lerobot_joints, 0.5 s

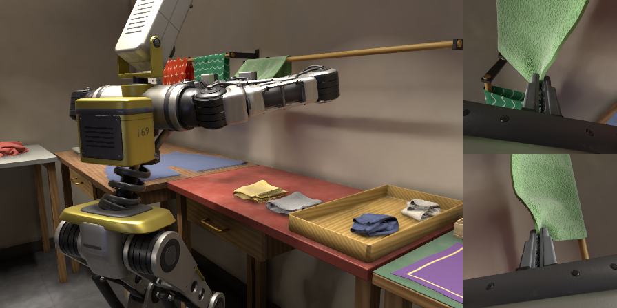R joints 107 56 -98 142 8 -86 2, 478 -181 1125, 100 -3 6, -6 3 100, 3. L joints 76 24 -66 111 -1 -65 -22, 571 -7 1125, 94 -32 6, 6 -1 -100, 4. Torso joints 321. Base. Camera -792 -679 1130, 88 43 -18, 43 -90 -2
{"right_j1.pos": 107.4, "right_j2.pos": 56.5, "right_j3.pos": -97.8, "right_j4.pos": 141.9, "right_j5.pos": 7.6, "right_j6.pos": -86.3, "right_j7.pos": 2.0, "right_grip.pos": 2, "left_j1.pos": 75.5, "left_j2.pos": 23.7, "left_j3.pos": -66.5, "left_j4.pos": 110.9, "left_j5.pos": -0.7, "left_j6.pos": -64.8, "left_j7.pos": -22.1, "left_grip.pos": 4, "t1.pos": 320.8, "forward.pos": 0.0, "left.pos": 0.0, "turn_left.pos": 0.0}

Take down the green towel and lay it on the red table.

{"right_j1.pos": 117.6, "right_j2.pos": 55.8, "right_j3.pos": -87.5, "right_j4.pos": 141.8, "right_j5.pos": 46.3, "right_j6.pos": -83.9, "right_j7.pos": -3.2, "right_grip.pos": 0, "left_j1.pos": 83.3, "left_j2.pos": 27.0, "left_j3.pos": -59.5, "left_j4.pos": 115.3, "left_j5.pos": 30.9, "left_j6.pos": -79.7, "left_j7.pos": -29.7, "left_grip.pos": 5, "t1.pos": 319.7, "forward.pos": 0.0, "left.pos": 0.0, "turn_left.pos": 0.0}
